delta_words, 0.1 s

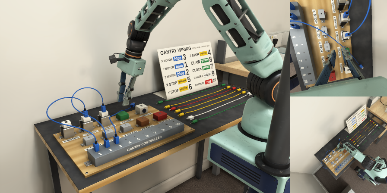R -91 385 943, -24 97 5, -68 -20 70, 24. Base. Camera 514, 0 37 93, 100 1 0

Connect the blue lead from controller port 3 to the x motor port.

R left 8 down 4 away 59 tipaway 9 ccw 2 tipright 4 B500500500
